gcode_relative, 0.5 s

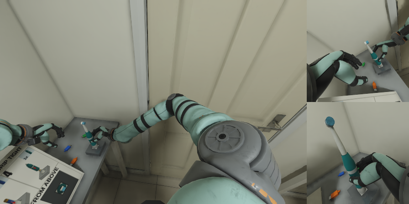R 555 -107 105, 33 83 -45, 93 -38 -2, 20, tips 12 23 104, 19 55 105, 3 56 105. L 534 5 232, -11 -13 -99, -78 63 1, 33, tips 13 -17 104, 21 -62 106, 5 -62 106. Base. Camera 59 -62 677, 54 -55 -64, -71 -71 1

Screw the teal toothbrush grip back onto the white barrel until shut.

T1 G91 G1 X-2.5 Y0.9 Z-1.0 A-0.3 B0.3 C-38.9 S5.3
T2 G91 G1 X-0.2 Y0.3 Z0.1 A0.0 B0.0 C0.0 S32.9
